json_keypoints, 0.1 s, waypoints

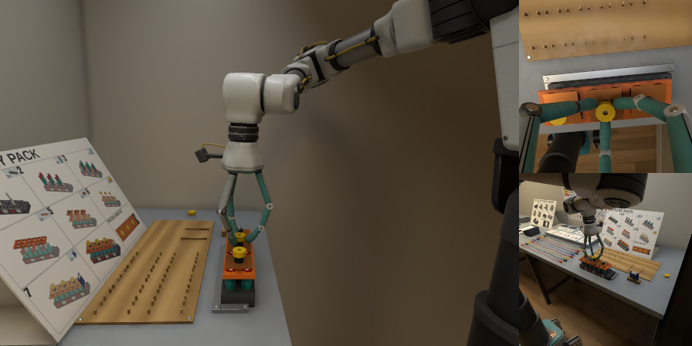R 397 -254 94, 0 0 -100, -57 -82 0, 25, tips 0 -19 199, 16 10 199, -17 9 199. Base. Camera 404 304 351, -8 -98 -21, -100 7 5
{"arm": {"points": [396.5, -253.8, 213.9, 409.7, -235.9, 93.8, 383.9, -272.7, 93.9], "thumb": [0.0, -18.9, 199.3], "index": [16.0, 9.5, 199.4], "middle": [-16.7, 9.3, 199.1]}, "base": [0.0, 0.0, 0.000]}

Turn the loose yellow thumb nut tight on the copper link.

{"arm": {"points": [396.8, -253.8, 214.1, 409.4, -237.4, 94.0, 384.7, -271.2, 94.1], "thumb": [0.0, -17.0, 199.3], "index": [14.9, 9.0, 199.4], "middle": [-15.8, 8.5, 199.1]}, "base": [0.1, 0.0, 0.000]}
